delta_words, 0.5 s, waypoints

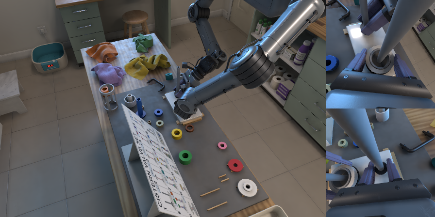R 53 858 919, -71 68 -19, -26 0 97, 34. L 94 858 816, 13 68 72, 99 -1 -17, 73. Base. Camera 1697, -2 73 68, 100 2 0

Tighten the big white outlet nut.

R up 1 near 1 ccw 1 open 13 L left 1 tipaway 0 open 14 B500500500
